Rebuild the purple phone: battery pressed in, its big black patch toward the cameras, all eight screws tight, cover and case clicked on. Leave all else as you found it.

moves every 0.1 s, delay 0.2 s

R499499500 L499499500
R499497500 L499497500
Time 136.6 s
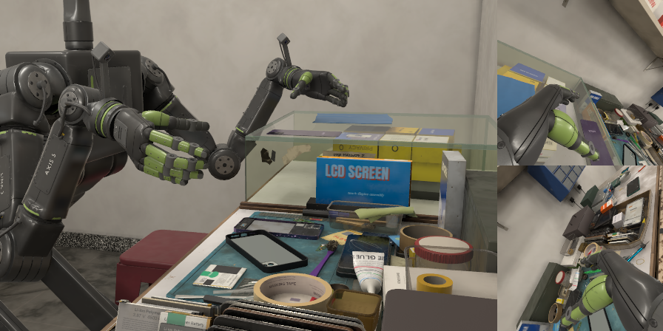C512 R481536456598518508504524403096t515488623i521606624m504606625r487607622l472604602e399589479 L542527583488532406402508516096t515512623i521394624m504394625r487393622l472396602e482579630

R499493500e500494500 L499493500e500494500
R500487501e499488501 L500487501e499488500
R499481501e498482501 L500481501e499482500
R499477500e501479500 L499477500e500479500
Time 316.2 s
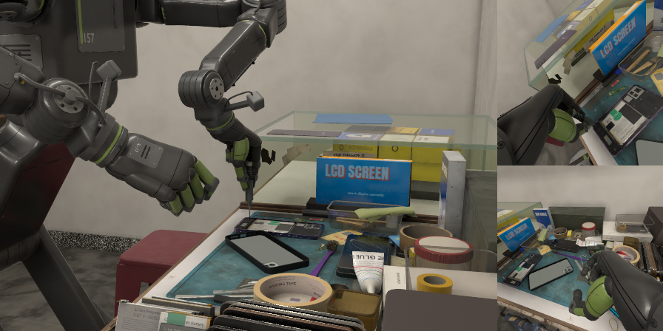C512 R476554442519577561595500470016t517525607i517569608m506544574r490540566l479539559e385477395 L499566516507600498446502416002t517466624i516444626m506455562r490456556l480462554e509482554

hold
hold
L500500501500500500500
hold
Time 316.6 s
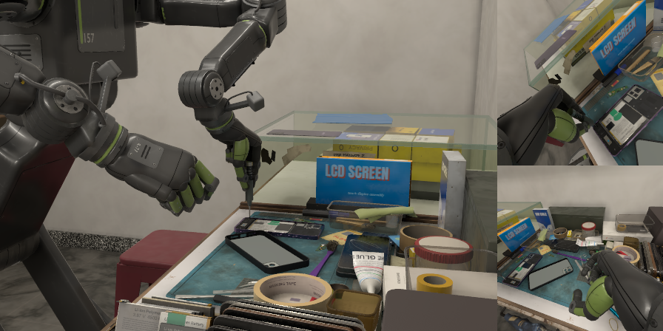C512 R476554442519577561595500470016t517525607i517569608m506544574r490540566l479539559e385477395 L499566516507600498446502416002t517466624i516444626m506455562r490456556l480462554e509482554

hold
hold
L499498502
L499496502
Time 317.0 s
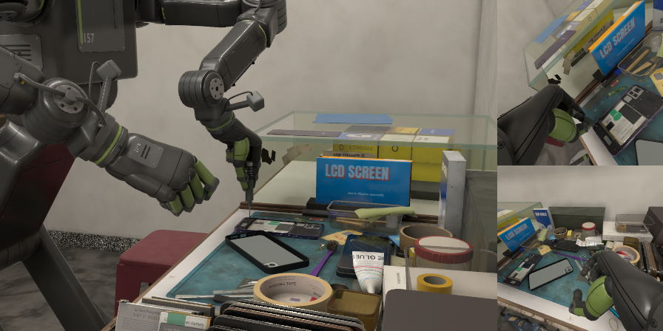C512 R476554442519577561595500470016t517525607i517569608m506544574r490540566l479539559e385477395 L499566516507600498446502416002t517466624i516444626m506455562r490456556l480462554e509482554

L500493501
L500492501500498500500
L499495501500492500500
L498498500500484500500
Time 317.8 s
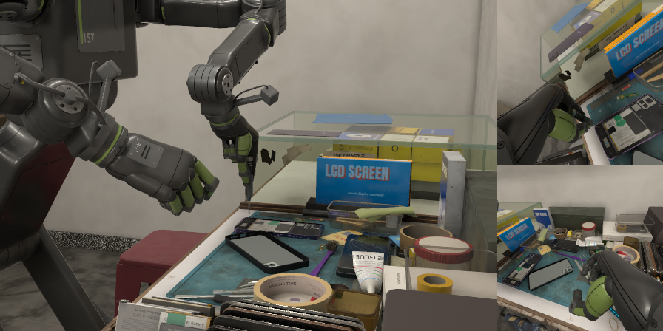C512 R476554442519577561595500470016t517525607i517569608m506544574r490540566l479539559e385477395 L499563516507600501472503404002t517466624i516444626m506455562r490456556l480462554e509483554

L499498500500446500500
L499499500499446500500
L500500500499446500500
L500500499500445500500
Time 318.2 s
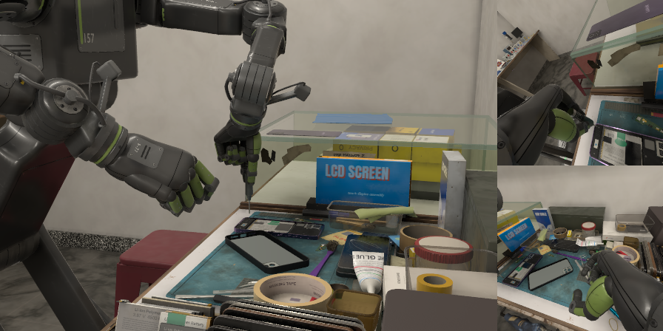C512 R476554442519577561595500470016t517525607i517569608m506544574r490540566l479539559e385477395 L499563515505600506545503411002t517466624i516444626m506455562r490456556l480462554e509488556

L501500499500446500500
L501501500500447500500
L501500501500453499500
L500500501499461499500
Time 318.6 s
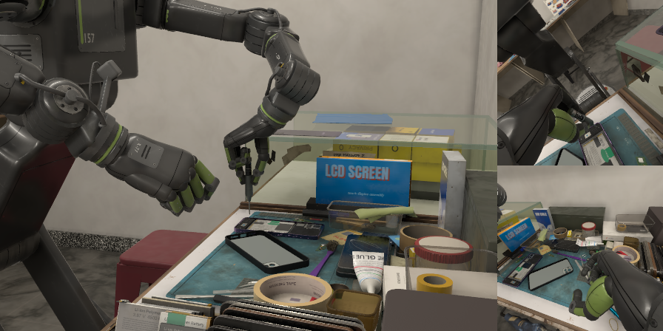C512 R476554443519577561595500470016t517525607i517569608m506544574r490540566l479539559e385477395 L499563514499600508596503471002t517466624i516444626m506455562r490456556l480462554e510493567

L500500501499471500500
L499500501499480500500
L499499501500490500500
L500499501500496500500
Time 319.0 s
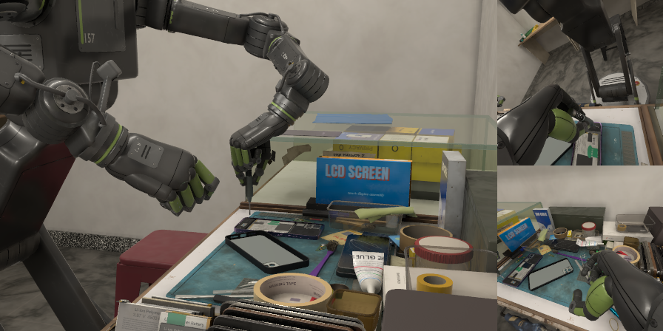C512 R476554443519577561595500470016t517525607i517569608m506544574r490540566l479539559e385477395 L499564514496600506597503524002t517466624i516444626m506455562r490456556l480462554e510495582

hold
hold
L499501502
L499503502
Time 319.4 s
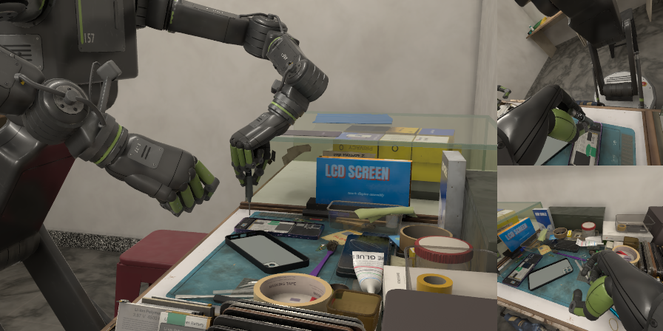C512 R476554442519577561595500470016t517525607i517569608m506544574r490540566l479539559e385477395 L499564514495600506595503531002t517466624i516444626m506455562r490456556l480462554e510495584

L499504502
L500503501
hold
L499501501
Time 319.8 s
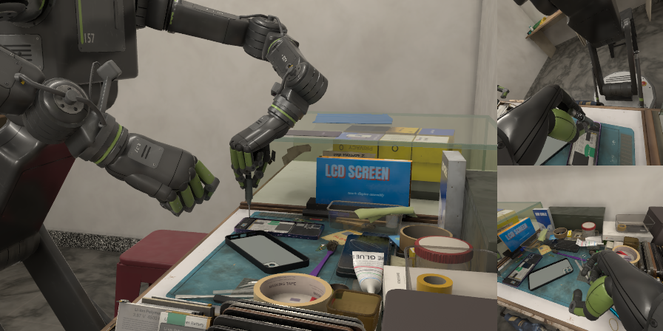C512 R476554443519577561595500470016t517525607i517569608m506544574r490540566l479539559e385477395 L499566514495600506595503530002t517466624i516444626m506455562r490456556l480462554e510496584

hold
L499502501
hold
hold
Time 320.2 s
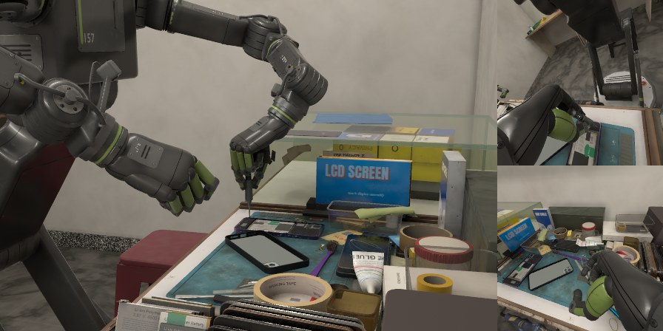C512 R476554443519577561595500470016t517525607i517569608m506544574r490540566l479539559e385477395 L499566514495600506595503530002t517466624i516444626m506455562r490456556l480462554e510496584

hold
L499501502500507500500e501498492
L499501502500514500500
L499502501500518500500
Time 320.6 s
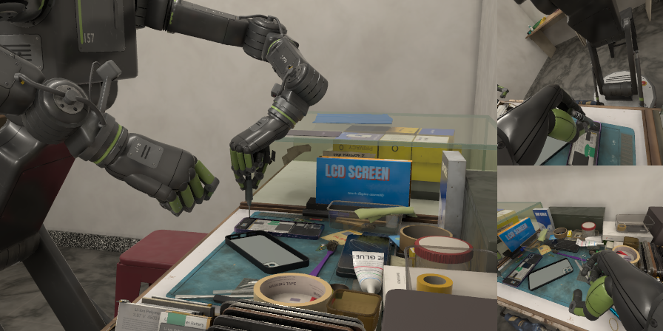C512 R476554443519577561595500470016t517525607i517569608m506544574r490540566l479539559e385477395 L499566514495600506596503529002t517466624i516444626m506455562r490456556l480462554e510496584

L499502501500521500500
L499501502500522500500
L499501503500523500500
L499502502500523500500
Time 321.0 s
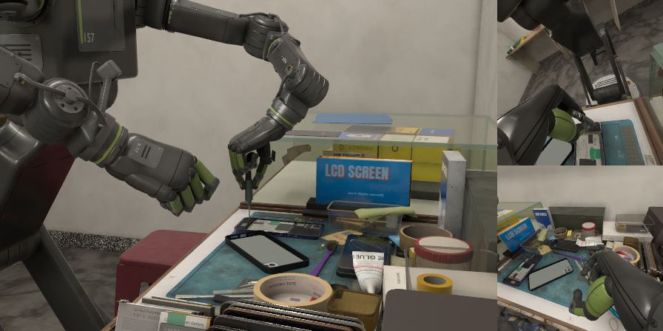C512 R476554442519577561595500470016t517525607i517569608m506544574r490540566l479539559e385477395 L499566514497600507600503498002t517466624i516444626m506455562r490456556l480462554e510495575

L499501502500523500500
L499501502500522500500
L499501502500522500500
L499501502500523500500
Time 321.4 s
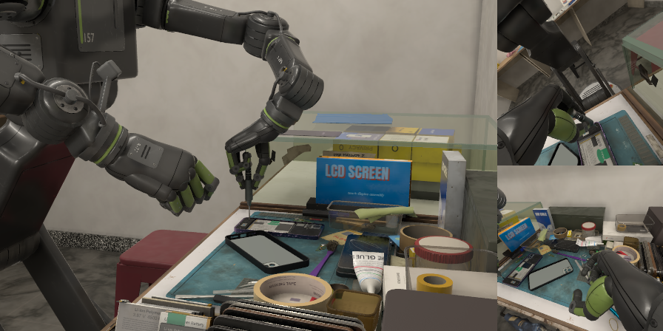C512 R476554442519577561595500470016t517525607i517569608m506544574r490540566l479539559e385477395 L499566515500600507594503466002t517466624i516444626m506455562r490456556l480462554e510494568

L499501502500523500500
L499501502500522500500
L499501502500522500500
L499501502500520499500
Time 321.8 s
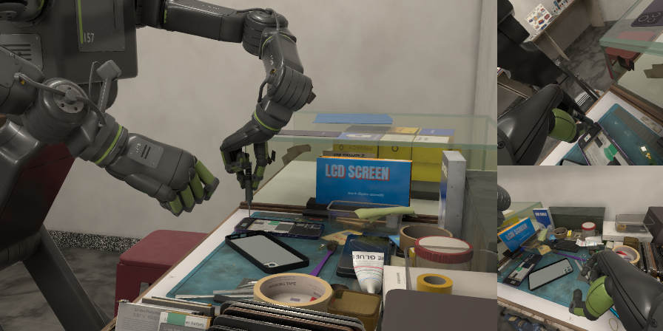C512 R476554442519577561595500470016t517525607i517569608m506544574r490540566l479539559e385477395 L499566515501600507580503440002t517466624i516444626m506455562r490456556l480462554e509493563

L499501502500517499500
L500501502500510500500
hold
hold
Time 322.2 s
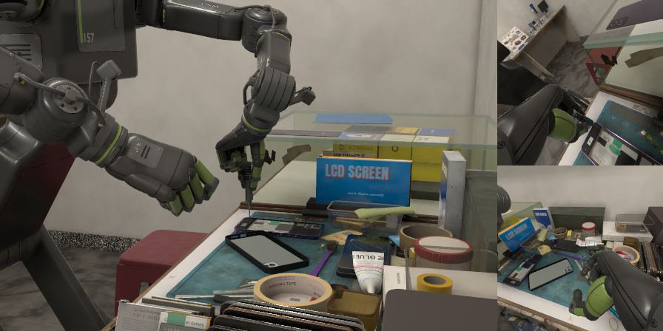C512 R476554442519577561595500470016t517525607i517569608m506544574r490540566l479539559e385477395 L499566515504600506562503421002t517466624i516444626m506455562r490456556l480462554e509492559

L499501501
hold
hold
hold
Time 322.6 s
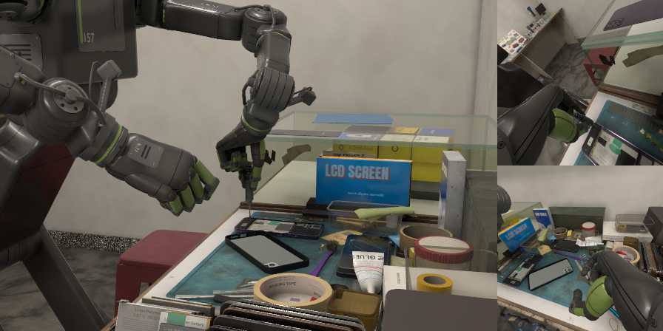C512 R476554442519577561595500470016t517525607i517569608m506544574r490540566l479539559e385477395 L499566515504600507561503421002t517466624i516444626m506455562r490456556l480462554e509492558

hold
hold
hold
hold
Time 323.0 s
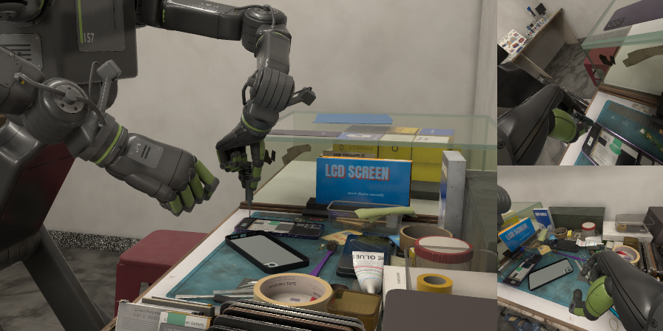C512 R476554442519577561595500470016t517525607i517569608m506544574r490540566l479539559e385477395 L499566515504600507561503421002t517466624i516444626m506455562r490456556l480462554e509492558

hold
L499501501500501500500
L499501501500507500500
L499501502500513500500
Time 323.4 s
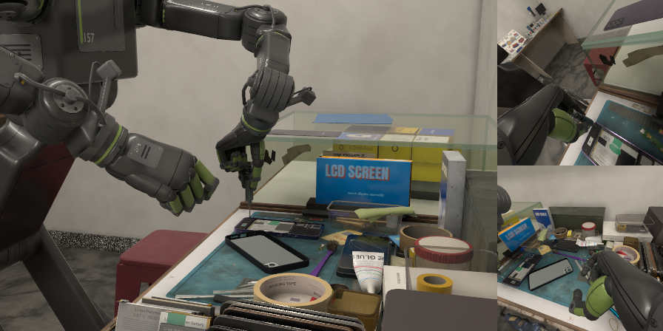C512 R476554442519577561595500470016t517525607i517569608m506544574r490540566l479539559e385477395 L499566515504600507561503421002t517466624i516444626m506455562r490456556l480462554e509492558

L499501502500518500500
L499501502500521500500
L500501502500522500500
L500501502500522500500
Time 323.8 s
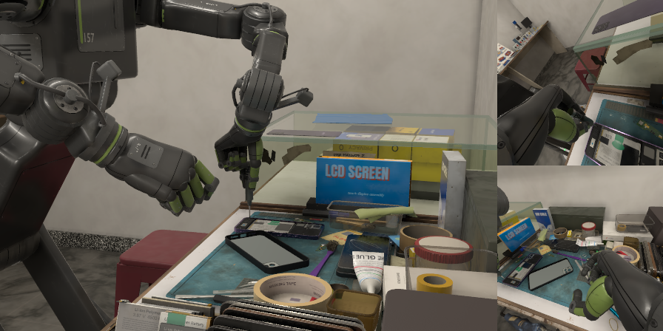C512 R476554442519577561595500470016t517525607i517569608m506544574r490540566l479539559e385477395 L499566515505600506540503408002t517466624i516444626m506455562r490456556l480462554e508490556

L500501502499523500500
L499501502500523500500
L499501502500522500500
L500501502500522500500
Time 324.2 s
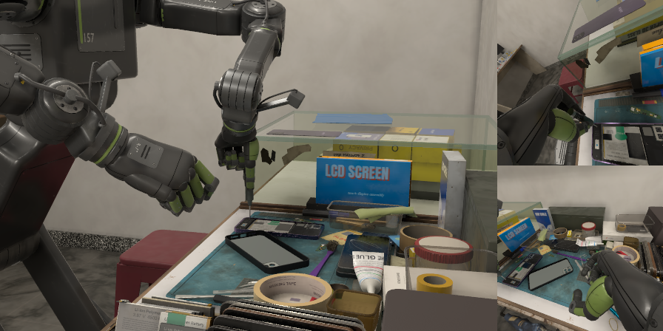C512 R476554442519577561595500470016t517525607i517569608m506544574r490540566l479539559e385477395 L499566516507600503508503400002t517466624i516444626m506455562r490456556l480462554e508488554

L500501502500523500500
L500501502500523500500
L500501502500523500500
L499501502500522501500
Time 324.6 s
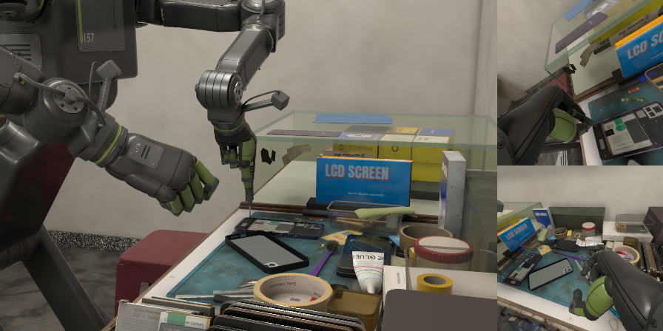C512 R476554442519577561595500470016t517525607i517569608m506544574r490540566l479539559e385477395 L499566516508600501475503403002t517466624i516444626m506455562r490456556l480462554e508485553

L499501501500520501500
L500500502500516500500
L500500501500510500500
hold
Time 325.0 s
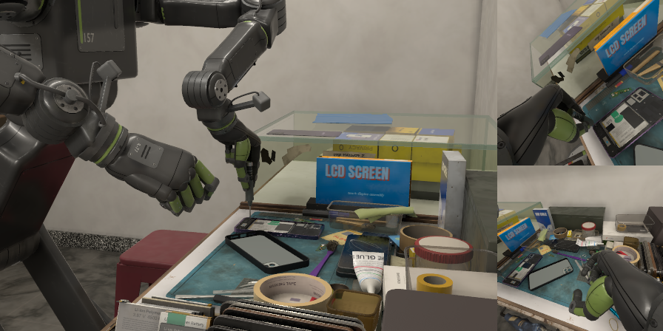C512 R476554442519577561595500470016t517525607i517569608m506544574r490540566l479539559e385477395 L499566516507600499451503413002t517466624i516444626m506455562r490456556l480462554e509483553

L499500501
hold
hold
hold
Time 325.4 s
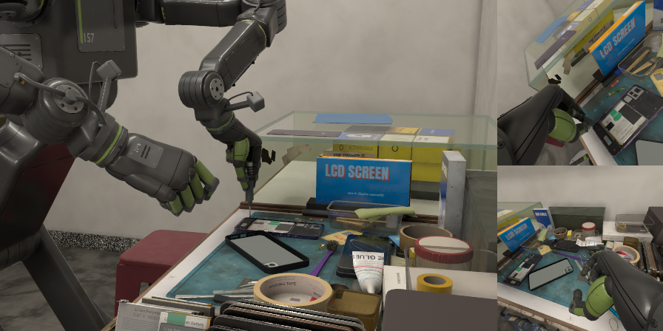C512 R476554442519577561595500470016t517525607i517569608m506544574r490540566l479539559e385477395 L500566516507600499446503416002t517466624i516444626m506455562r490456556l480462554e509482553

hold
hold
hold
hold
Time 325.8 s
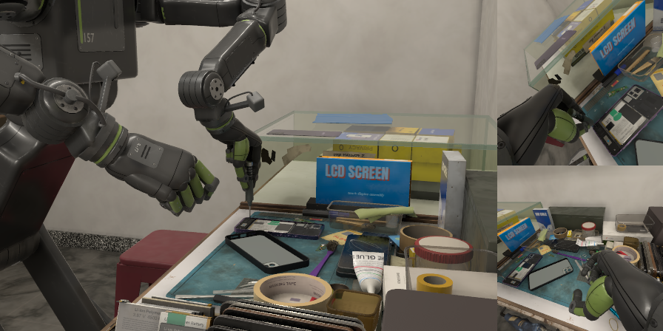C512 R476554442519577561595500470016t517525607i517569608m506544574r490540566l479539559e385477395 L499566516507600499446503416002t517466624i516444626m506455562r490456556l480462554e509482553

hold
hold
hold
L499498502
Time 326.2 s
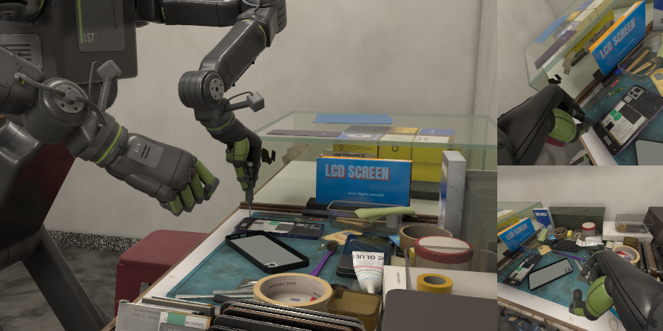C512 R476554442519577561595500470016t517525607i517569608m506544574r490540566l479539559e385477395 L499566516507600499446503416002t517466624i516444626m506455562r490456556l480462554e509482553

L499496502
L500494501
L500493501500499500500
L499494501500492500500
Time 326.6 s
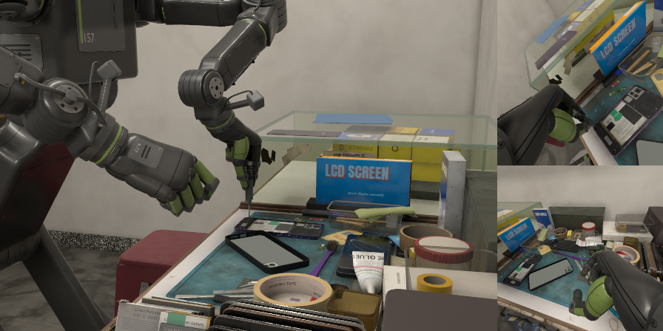C512 R476554442519577561595500470016t517525607i517569608m506544574r490540566l479539559e385477395 L499565516507600499446503416002t517466624i516444626m506455562r490456556l480462554e509481553

L498497501500484500500
L498499500500475500500
L499499500500466500500
L499498500499457500500
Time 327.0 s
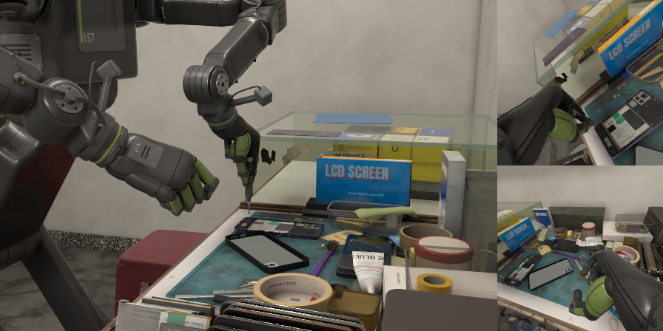C512 R476554442519577561595500470016t517525607i517569608m506544574r490540566l479539559e385477395 L499564516507600501466503406002t517466624i516444626m506455562r490456556l480462554e509482553

L499498500500450499500
L499499499500446500500e501511509
L499499499500445500500
L500499499499446500500
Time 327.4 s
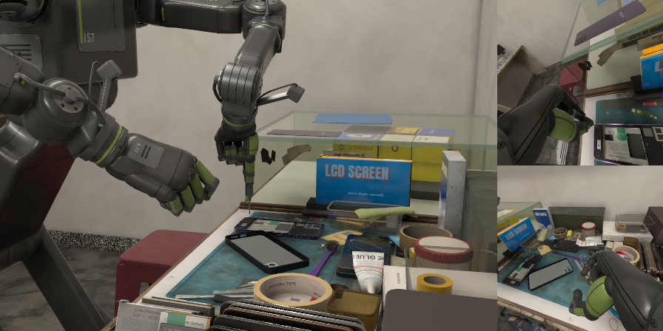C512 R476554442519577561595500470016t517525607i517569608m506544574r490540566l479539559e385477395 L499563516506600505526503404002t517466624i516444626m506455562r490456556l480462554e508487555

L500500500499446500500
L501500501500445500500
L501501501500447500500
L500501500500454500500
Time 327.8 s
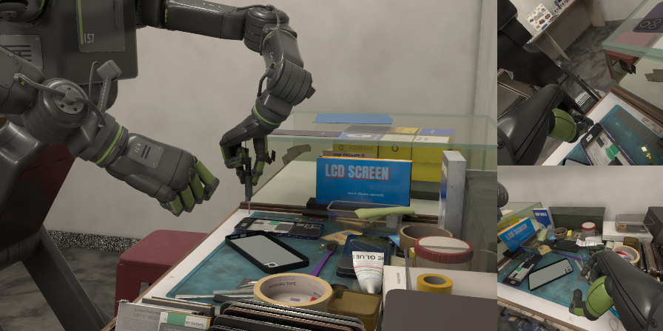C512 R476554442519577561595500470016t517525607i517569608m506544574r490540566l479539559e385478395 L499563515501600507588503453002t517466624i516444626m506455562r490456556l480462554e510491563

L500500500500461500500
L500499501499471499500
L500500501499479499500
L500500501500489500500
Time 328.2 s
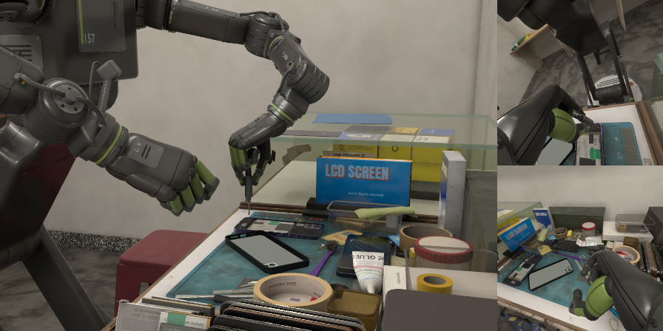C512 R476554443519577561595500470016t517525607i517569608m506544574r490540566l479539559e385478395 L499564514496600507599503516002t517466624i516444626m506455562r490456556l480462554e511494578

hold
L499499501
hold
hold
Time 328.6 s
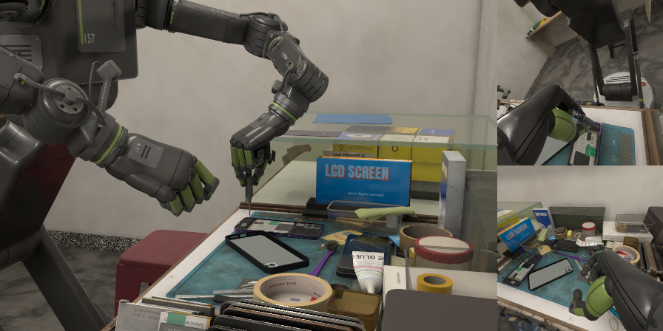C512 R476554443519577561595500470016t517525607i517569608m506544574r490540566l479539559e385478395 L499564514495600506595503530002t517466624i516444626m506455562r490456556l480462554e510494584

hold
L500501501
L500503501
L499503501
L499502501
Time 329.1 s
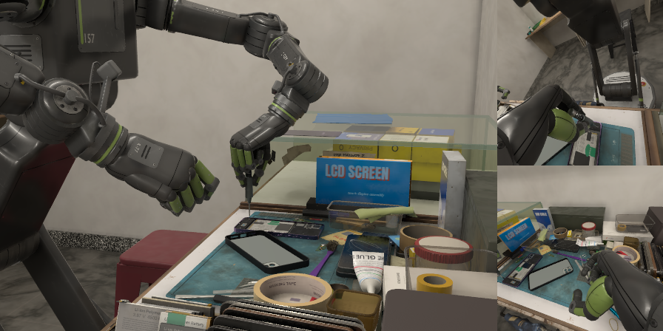C512 R476554443519577561595500470016t517525607i517569608m506544574r490540566l479539559e385478395 L499565514495600506595503530002t517466624i516444626m506455562r490456556l480462554e510495584

L499502501
hold
L500501501
L500502502
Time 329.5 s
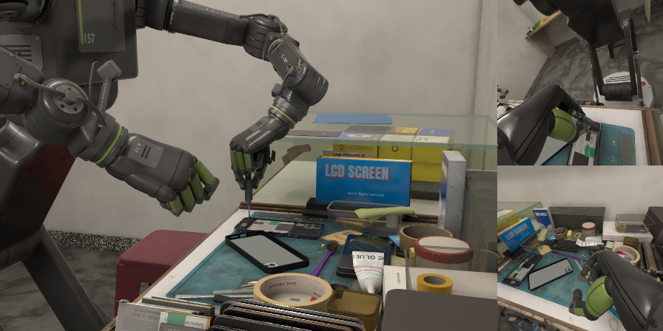C512 R476554443519577561595500470016t517525607i517569608m506544574r490540566l479539559e385478395 L499566514495600506595503530002t517466624i516444626m506455562r490456556l480462554e510495584

hold
hold
hold
hold
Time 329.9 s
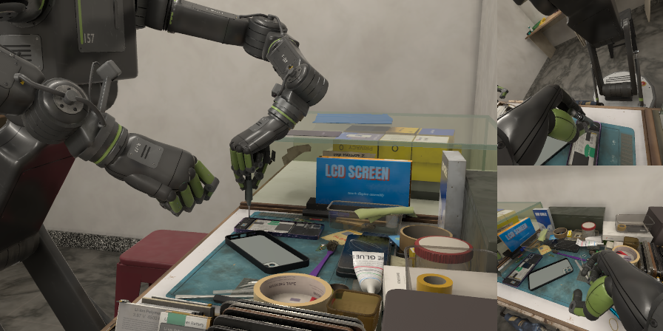C512 R476554442519577561595500470016t517525607i517569608m506544574r490540566l479539559e385478395 L499566514495600506595503530002t517466624i516444626m506455562r490456556l480462554e510495584

hold
hold
hold
hold
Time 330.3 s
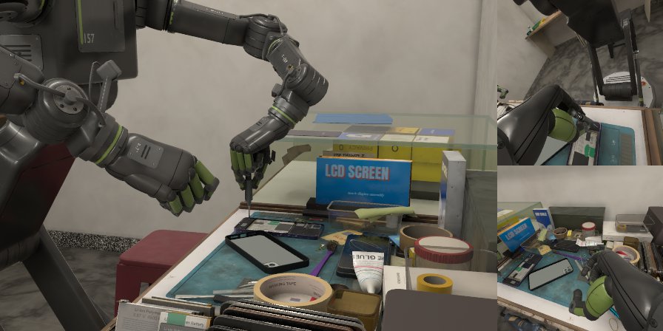C512 R476554442519577561595500470016t517525607i517569608m506544574r490540566l479539559e385478395 L499566514495600506595503530002t517466624i516444626m506455562r490456556l480462554e510495584

L499501501500506500500
L499502501500513500500
L499502502500518500500
L499501502500521499500
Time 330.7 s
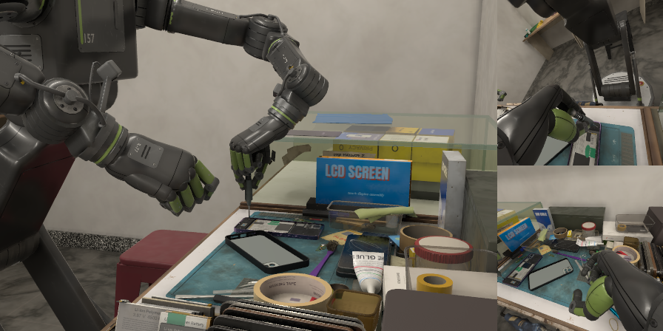C512 R476554443519577561595500470016t517525607i517569608m506544574r490540566l479539559e385478395 L499566514495600506597503524002t517466624i516444626m506455562r490456556l480462554e510495583

L499502502500522499500
L499502502500523500500
L499501502500523500500
L499501502500522500500
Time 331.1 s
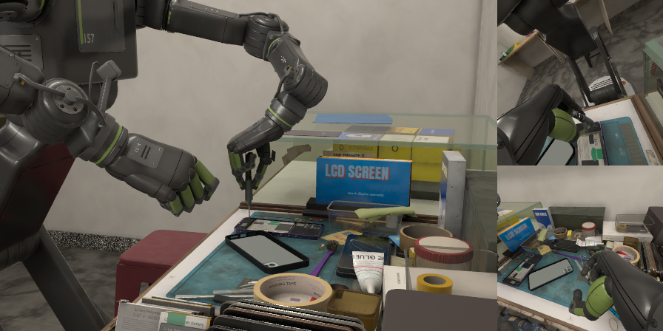C512 R476554442519577561595500470016t517525607i517569608m506544574r490540566l479539559e385478395 L499566514498600507600502494002t517466624i516444626m506455562r490456556l480462554e510495575

L499501502500522500500
L499501503500523500500
L499501502500523500500
L499501502500523500500
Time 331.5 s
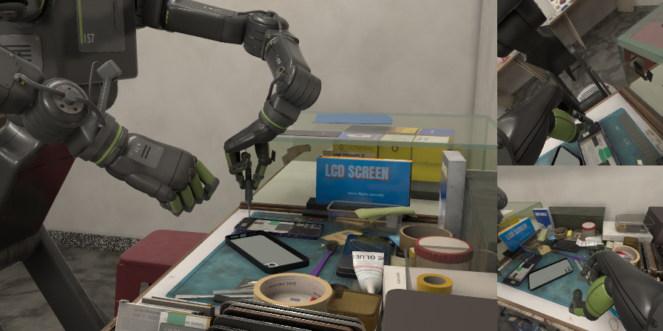C512 R476554442519577561595500470016t517525607i517569608m506544574r490540566l479539559e385478395 L499566515500600507591503458002t517466624i516444626m506455562r490456556l480462554e510494566

L500501502500523500500
L500501502500522500500
L499501502500520500500
L499501502500516500500
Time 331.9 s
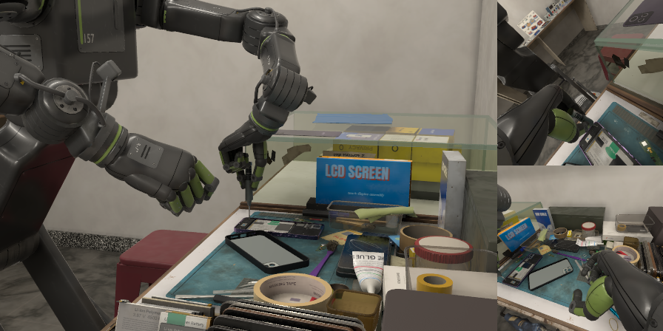C512 R476554442519577561595500470016t517525607i517569608m506544574r490540566l479539559e385478395 L499566515502600507575503434002t517466624i516444626m506455562r490456556l480462554e509493562

L499501502500509500500
hold
L500501502500501500500
hold
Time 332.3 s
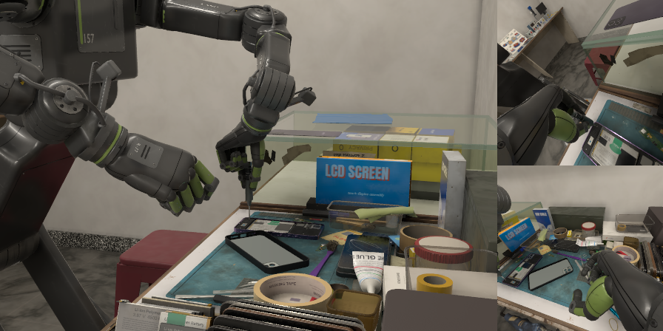C512 R476554442519577561595500470016t517525607i517569608m506544574r490540566l479539559e385478395 L499566515503600506561503421002t517466624i516444626m506455562r490456556l480462554e509492558

hold
L499501501
hold
hold
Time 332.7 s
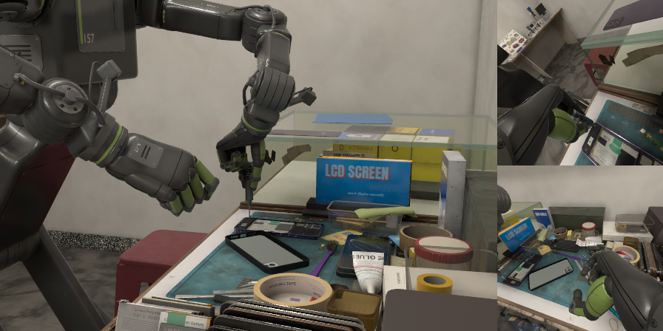C512 R476554442519577561595500470016t517525607i517569608m506544574r490540566l479539559e385478395 L499566515503600506561503421002t517466624i516444626m506455562r490456556l480462554e509492558

L499501502500506500500
L499501502500513500500
L499501502500519499500
L499501502500521499500
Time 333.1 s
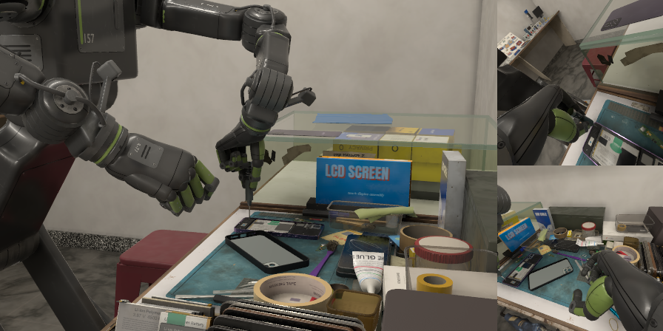C512 R476554443519577561595500470016t517525607i517569608m506544574r490540566l479539559e385478395 L499566515504600506553503416002t517466624i516444626m506455562r490456556l480462554e509491557

L500501502500522500500
L500501502500523500500
L500501502500523500500
L499501502500522500500
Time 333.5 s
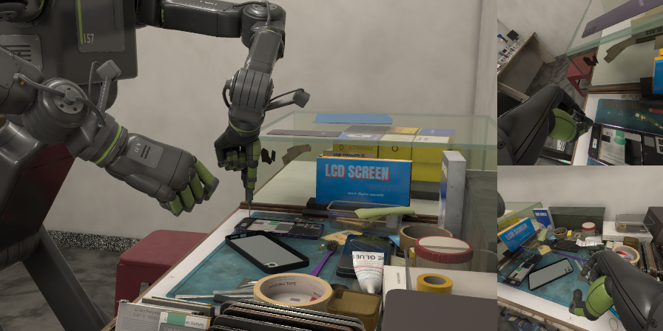C512 R476554442519577561595500470016t517525607i517569608m506544574r490540566l479539559e385478395 L499566515506600504528503404002t517466624i516444626m506455562r490456556l480462554e508490555

L499501502500522500500
L500500502500523500500e500490496
L500500502500523500500
L500501503500522500500
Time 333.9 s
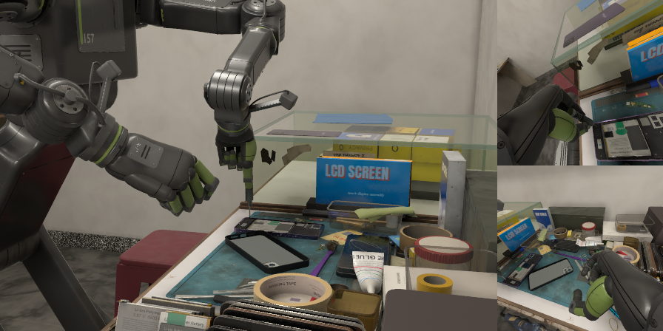C512 R476554442519577561595500470016t517525607i517569608m506544574r490540566l479539559e385478395 L499566516507600502496503400002t517466624i516444626m506455562r490456555l480462554e508487553

L500501502500522500500
L500500502500522500500
L500500502500520500500
L500501502500516500500
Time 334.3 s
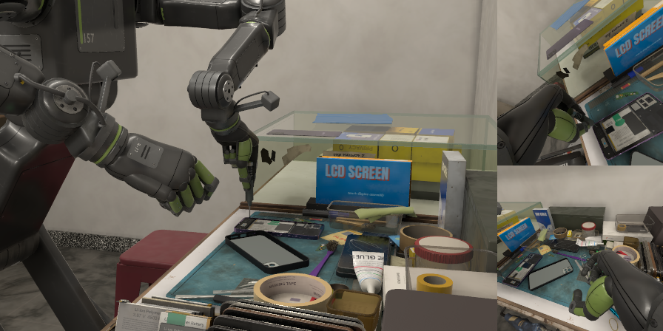C512 R476554442519577561595500470016t517525607i517569608m506544574r490540566l479539559e385477395 L499566516507600500459503409002t517466624i516444626m506455562r490456555l480462554e508483553

L500500502500509500500
hold
hold
hold
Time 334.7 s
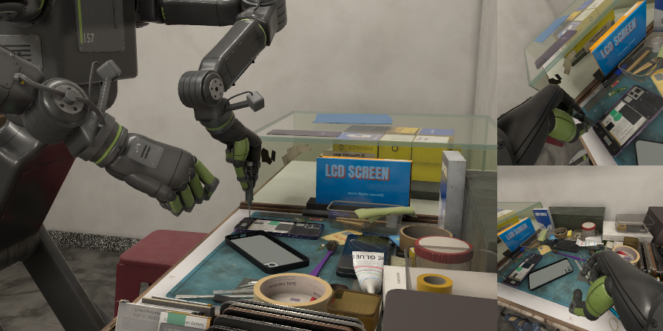C512 R476554442519577561595500470016t517525607i517569608m506544574r490540566l479539559e385477395 L500566516507600499446503416002t517466624i516444626m506455562r490456555l480462554e509481553

hold
hold
hold
hold
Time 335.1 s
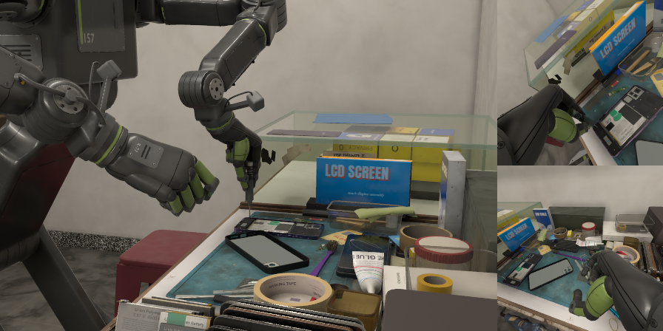C512 R476554442519577561595500470016t517525607i517569608m506544574r490540566l479539559e385477395 L500566516507600499446503416002t517466624i516444626m506455562r490456555l480462554e509481553

hold
hold
hold
hold
